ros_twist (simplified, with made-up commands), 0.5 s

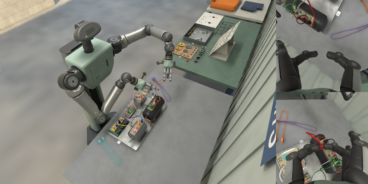R 445 175 221, 58 51 -63, 81 -44 40, 4, tips 0 -13 128, 23 78 145, 0 9 130, -23 78 145. L 512 330 247, 23 -38 -90, -34 83 -44, 21, tips 0 21 129, 23 -101 131, 0 -18 131, -23 -101 130. Base. Camera 905 -640 1247, -38 54 -75, 84 55 -4

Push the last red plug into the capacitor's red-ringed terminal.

right_twist: {linear: {x: -0.114, y: 0.048, z: -0.125}, angular: {x: 0.71, y: 0.33, z: -0.28}}
right_gripper: {position: 0.000}
right_thumb: {thumb_x: 0.000, thumb_y: -0.011, thumb_z: 0.008}
right_index: {index_x: 0.000, index_y: -0.002, index_z: 0.001}
right_middle: {middle_x: 0.000, middle_y: 0.017, middle_z: 0.014}
right_ring: {ring_x: 0.000, ring_y: -0.002, ring_z: 0.002}
left_twist: {linear: {x: 0.000, y: -0.001, z: 0.000}, angular: {x: 0.00, y: 0.00, z: 0.00}}
left_gripper: {position: 0.021}
left_thumb: {thumb_x: 0.000, thumb_y: 0.000, thumb_z: 0.000}
left_index: {index_x: 0.000, index_y: 0.000, index_z: 0.000}
left_middle: {middle_x: 0.000, middle_y: 0.000, middle_z: 0.000}
left_ring: {ring_x: 0.000, ring_y: 0.000, ring_z: 0.000}
cmd_vel: {linear: {x: 0.000, y: 0.000}, angular: {z: 0.000}}
